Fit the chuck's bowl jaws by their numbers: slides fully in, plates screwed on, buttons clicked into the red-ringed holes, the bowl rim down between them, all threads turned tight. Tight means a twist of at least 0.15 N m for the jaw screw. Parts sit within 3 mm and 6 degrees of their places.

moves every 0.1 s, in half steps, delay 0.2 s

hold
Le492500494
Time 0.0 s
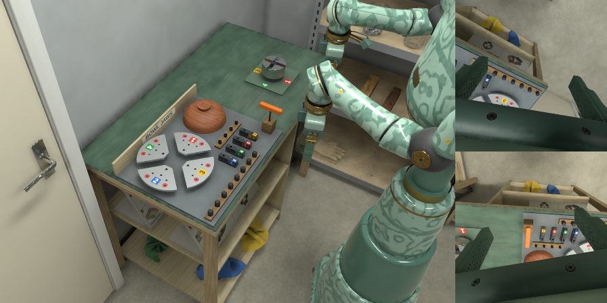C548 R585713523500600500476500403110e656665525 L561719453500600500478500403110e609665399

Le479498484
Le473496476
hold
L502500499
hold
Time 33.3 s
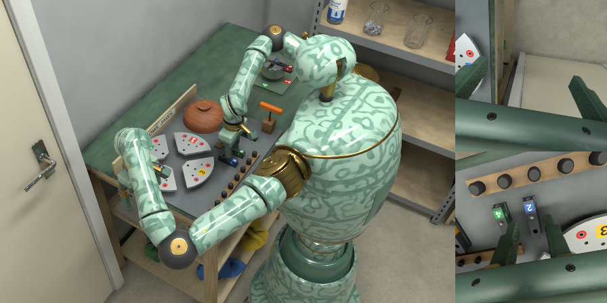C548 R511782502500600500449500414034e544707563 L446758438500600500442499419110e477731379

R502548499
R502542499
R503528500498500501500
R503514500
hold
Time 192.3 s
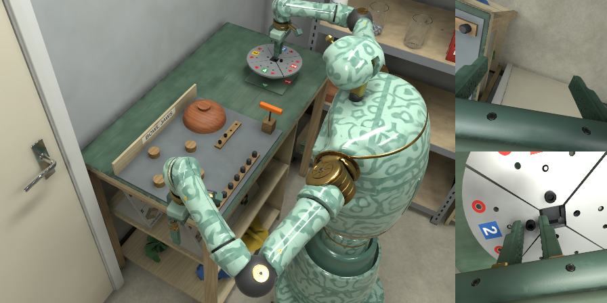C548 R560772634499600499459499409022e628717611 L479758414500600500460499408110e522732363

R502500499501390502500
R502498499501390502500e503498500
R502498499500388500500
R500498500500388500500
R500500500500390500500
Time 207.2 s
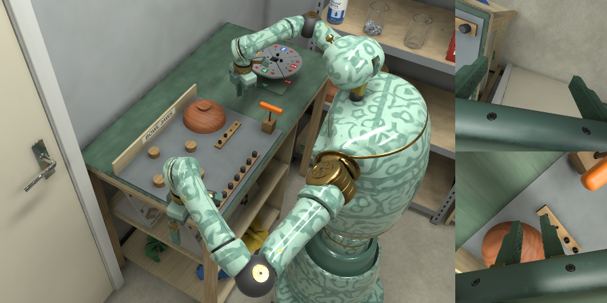C548 R519770558501600500561500421025e580716600 L479759414500600499460499408110e522731363

R457538419500396500500
R461536424498402501500
R468530439498420501500
R479522458500446503500
R488510479501470502500
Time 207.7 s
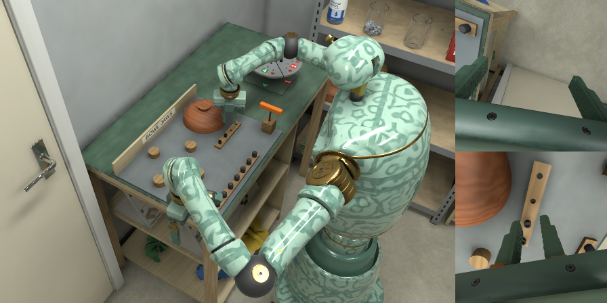C548 R507781536501600500600499507025e561730583 L479759414500600499460499408110e522731363

R496504493
hold
R501500502498500501500
R501498502
hold
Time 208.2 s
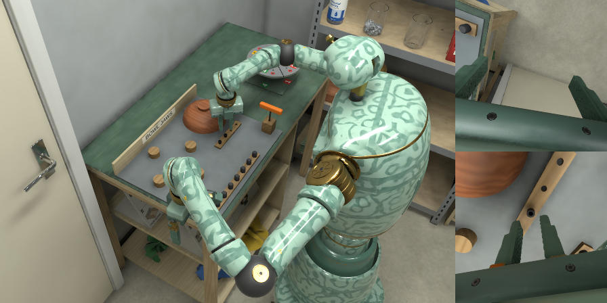C548 R506783533500600500598500520025e559732581 L479759414500600500460499408110e522731363

hold
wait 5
R500502500
hold
hold
hold
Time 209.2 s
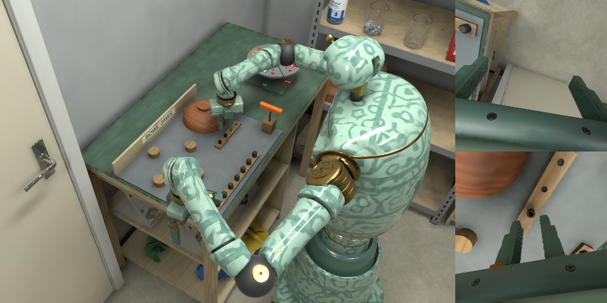C548 R506783533500600500598500520025e560733581 L479758414500600500460499408110e522732363

R501508502
R501518502
R501530502
R501536502
R500534500
R502524499
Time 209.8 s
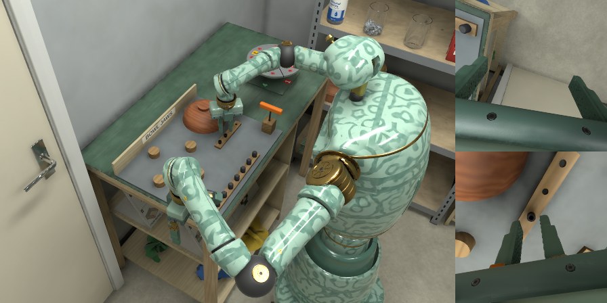C548 R506786533500600500598500520025e560735581 L479758414500600500460499408110e522732363

R502512499
R503504500
hold
R500498500501500502475
hold
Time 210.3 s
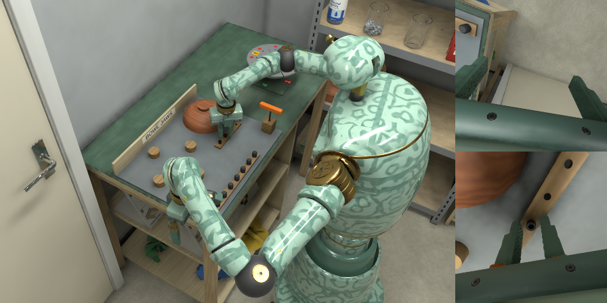C548 R506792533500600500598500520025e561739580 L479758414500600500460499408110e522731363

hold
hold
hold
hold
hold
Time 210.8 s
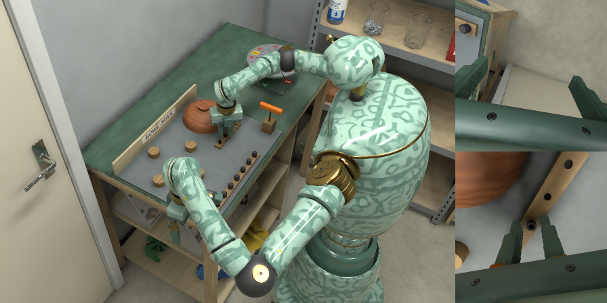C548 R506792533500600500598500520025e560739580 L479759414500600500460499408110e522732363

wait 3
R503486500
R504472505500498500500
R511454522500490500500
R521440545499478498500
R533436566499468498500
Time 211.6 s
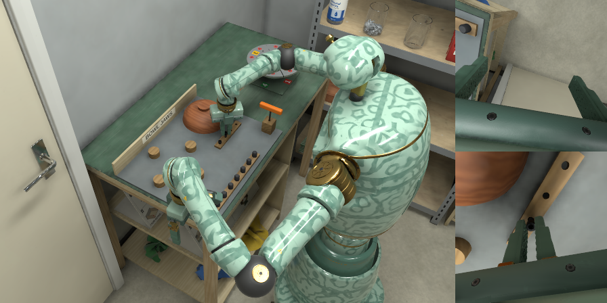C548 R506788534500600500598500522012e561737581 L479759414500600500460499408110e522732363

R540438581502462499500e550476555
R543440587502458499500
R542440589500456497500
R544444591500456497500
R546452594500456500500
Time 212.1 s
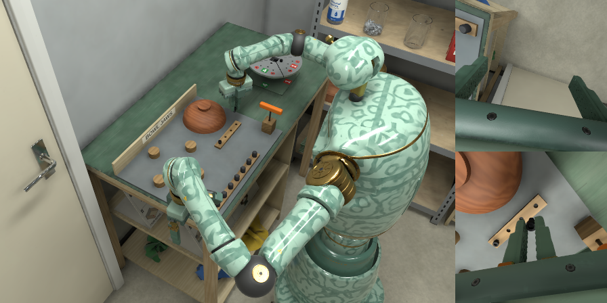C548 R515772553499600500586501551012e571730593 L479759414500600500460500408110e522732363

R547462598500456500500
R550472601502456499500
R550480601502456499500
R550488601502456499500
R549494604500456500500
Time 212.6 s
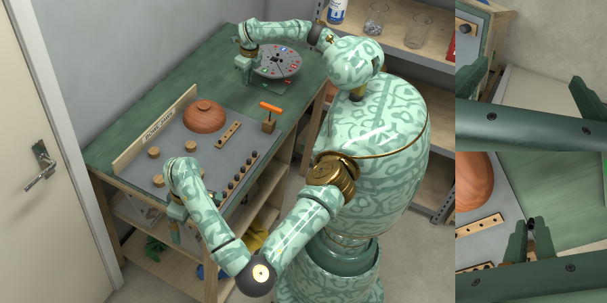C548 R526762578499600500560500580012e589727604 L479758414500600500460500408110e522732363

R549500604500458500500e561520515
R549500604502458499500
R550500601502458499500e552502509
R550502601500456500500
R548504600500456500500
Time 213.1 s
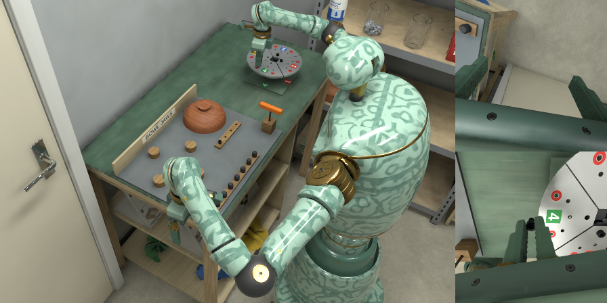C548 R539761605499600500525500597012e606730609 L479758414500600500460500408110e522732363

R546506594502460499500
R540506584503466500500
R530506561501474502500
R519506539500482500500
R508504516
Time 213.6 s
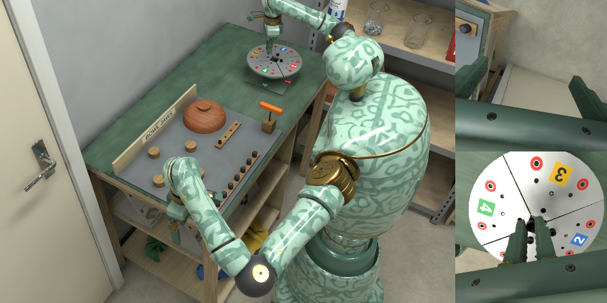C548 R550762629499600500491500600012e616732610 L479758414500600500460499408110e522732363

hold
R500498500
hold
hold
hold
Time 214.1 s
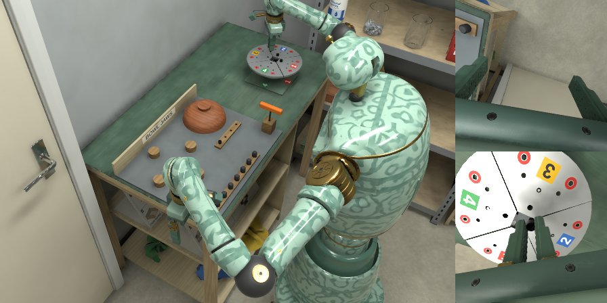C548 R552763632499600500485500599012e616732610 L479758414500600500460499408110e522732363

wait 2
R495510497
R489522496
R490528498
R494524499501500502500
R499514498
hold
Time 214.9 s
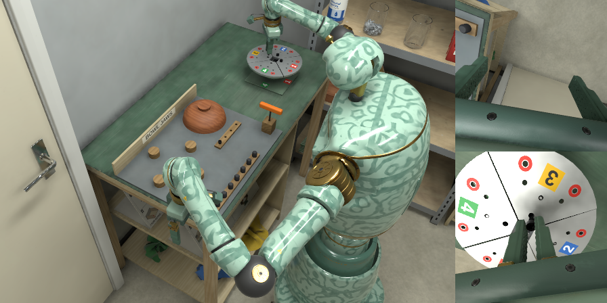C548 R550768632499600500485500599012e615735610 L479759414500600500460499408110e522732363

hold
R500500500
R500504500
R500508500
R500510500
R502512499
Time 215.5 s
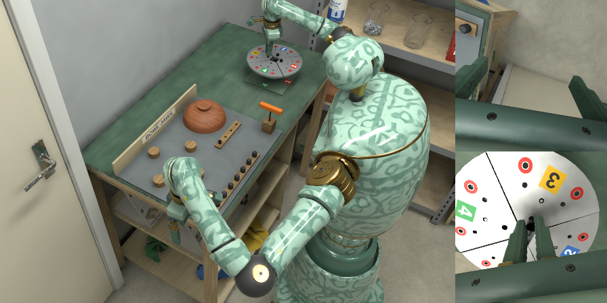C548 R550769632499600500485500599012e616736610 L479758414500600500460499408110e522732363

R502512499
R500508500
R502498499
hold
R500498500
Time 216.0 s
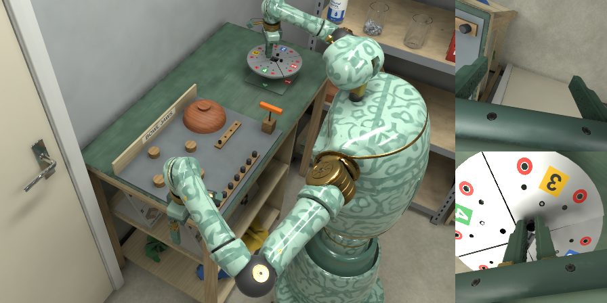C548 R550772632499600500485500599012e616737610 L479758414500600500460499408110e522732363

hold
hold
hold
R502498499500510500500
R502498499500524500500
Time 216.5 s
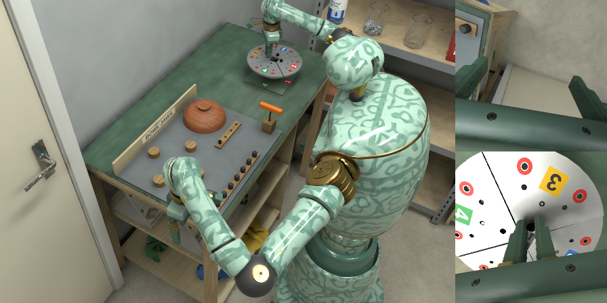C548 R550772632499600500485500599012e616737610 L479758414500600500460499408110e522732363

R502498499500540500500
R502498499500556500500
R502498499500578500500
R502498499500596500500
R502498499500606500500
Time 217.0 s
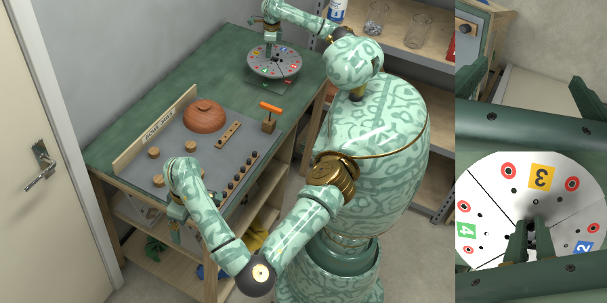C548 R550772632499600500519500598012e616736610 L479758414500600499460499408110e522732363

R502498499498608501500
R502498499498608501500
R502498499498608501500
R500498497499610498500
R500498497498610501500
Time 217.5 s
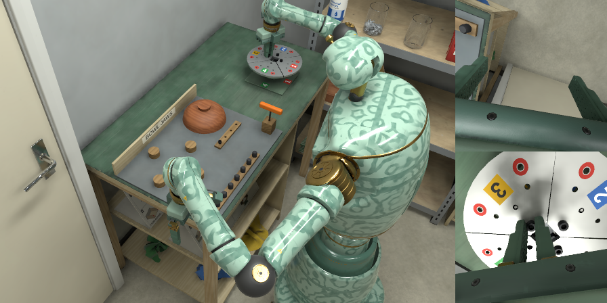C548 R550772632499600501594501533012e618732611 L479758414500600499460499408110e522732363

R500498497498608501500
R500498497498608501500
R499498498498608501500
R499498498498608501500
R499498498498610501500
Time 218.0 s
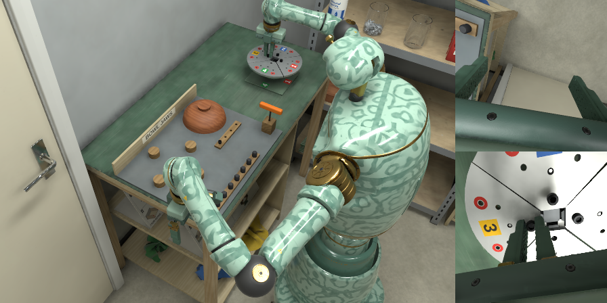C548 R550772632499600500580501440012e618729611 L479758414500600499460499408110e522732363

R499498498500610500500
R499498498500608500500
R499498498500608503500
R499498498500608503500
R499498498498608501500
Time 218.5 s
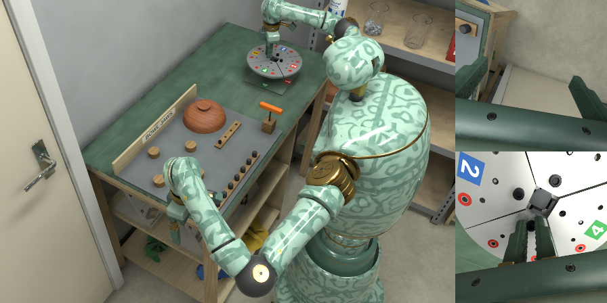C548 R550772632500600500505500400012e618727611 L479758414500600500460499408110e522732363

R498498501498608501500
R498498501498610501500
R498498501501610502500
R498498501501608502500
R498498501501608502500
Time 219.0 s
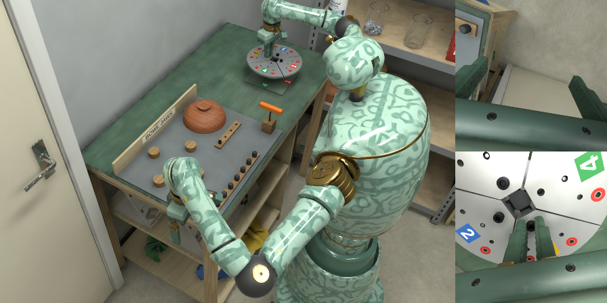C548 R550772632500600500415500448012e619725611 L479758414500600500460499408110e522732363

R500498500500610503500
R501498502500610503500
R501498502501606502500
R501498502500588500500
R500498500500562500510
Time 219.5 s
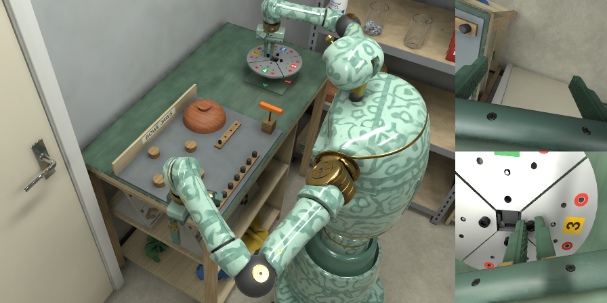C548 R550772632499600500405499532012e619723611 L479758414500600500460499408110e522732363

R502498499500514500509
R502498499500464500500
R502500499500424500500
R500500500500400500500
R500500500500390500500e500500500
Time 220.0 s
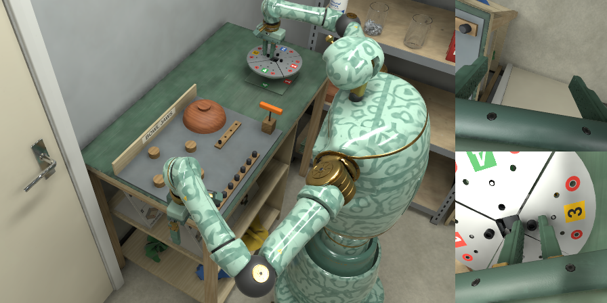C548 R550772632499600500412500548021e619723611 L479758414500600500460499408110e522732363

R500498500500390500500
R502498499500390500500
R502500499500390500500
R502500499500390500500
R500500500500388500500
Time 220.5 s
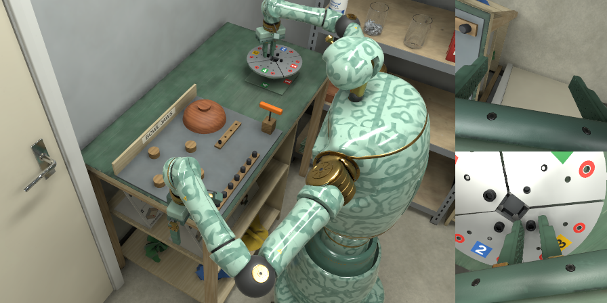C548 R550772632499600500411499454021e619724611 L479758414500600500460499408110e522732363

R500498500500388500500
R500500500500390500500
R502500499500390500500
R502498499500390500500
R500498500503388500500
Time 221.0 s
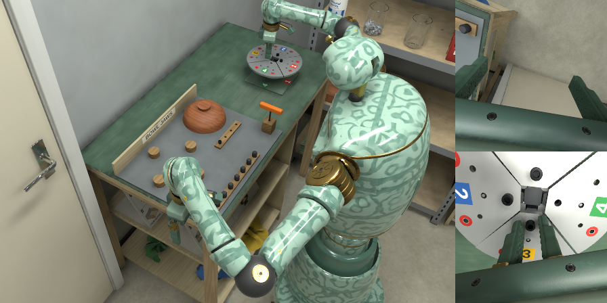C548 R550772632499600499499499400021e618727611 L479758414500600500460499408110e522732363

R500500500501388502500
R502500499500390500500
R502500499502390499500
R500498500502390499500
R500498500500390500500
